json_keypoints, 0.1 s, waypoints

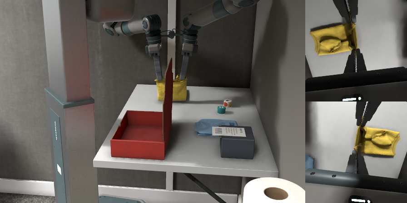R 444 23 135, -11 9 -99, 61 79 0, 4. L 360 89 127, 11 -9 -99, -61 -79 0, 5. Base. Camera -586 -1430 634, 48 81 -33, 86 -51 0
{"right": {"points": [458.1, 11.6, 253.9, 437.0, 12.9, 135.1, 451.9, 32.3, 135.2]}, "left": {"points": [346.4, 100.2, 246.1, 352.3, 79.6, 127.4, 367.3, 99.0, 127.3]}, "base": [0.0, 0.0, 0.000]}

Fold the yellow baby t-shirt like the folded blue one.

{"right": {"points": [457.5, 12.3, 253.1, 435.0, 12.3, 134.5, 451.2, 33.4, 134.4]}, "left": {"points": [346.0, 100.3, 246.5, 353.5, 81.4, 127.8, 365.7, 97.2, 127.7]}, "base": [-0.1, -0.3, -0.001]}
